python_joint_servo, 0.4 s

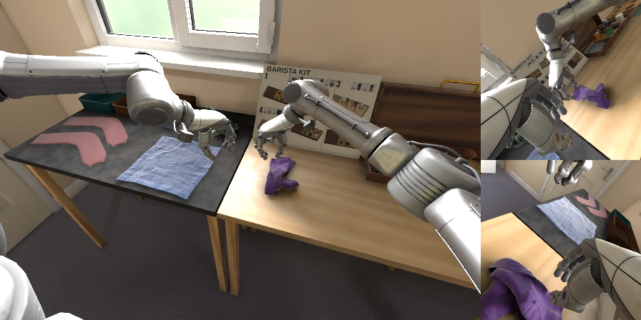R joints 77 15 -55 61 91 -75 -43, 707 91 71, 1 -10 -100, -13 99 -10, 25, tips 15 30 134, 25 71 135, 7 71 135, -11 43 71. L joints 80 85 -75 121 -105 43 -144, 556 214 177, 13 -8 -99, -87 48 -15, 34, tips 14 -26 134, 25 -76 135, 7 -76 135, -11 -43 71. Torso joints 642. Base. Head 17 41. Camera 136 27 548, 71 22 -66, 29 -96 0
right.servo_j([1.344, 0.268, -0.955, 1.072, 1.582, -1.315, -0.747])
right.gripper.move(0.025)
right.move_thumb(0.015, 0.030, 0.134)
right.move_index(0.025, 0.071, 0.135)
right.move_middle(0.007, 0.071, 0.135)
right.move_ring(-0.011, 0.043, 0.071)
left.servo_j([1.391, 1.484, -1.306, 2.111, -1.836, 0.744, -2.514])
left.gripper.move(0.034)
left.move_thumb(0.014, -0.026, 0.134)
left.move_index(0.025, -0.076, 0.135)
left.move_middle(0.007, -0.076, 0.135)
left.move_ring(-0.011, -0.043, 0.071)
torso.move(0.642)
base.move(0.000, 0.000, 0.000)
head.move(0.299, 0.722)

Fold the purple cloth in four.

right.servo_j([1.332, 0.276, -0.958, 1.100, 1.579, -1.315, -0.740])
right.move_middle(0.007, 0.072, 0.135)
left.move_thumb(0.015, -0.026, 0.134)
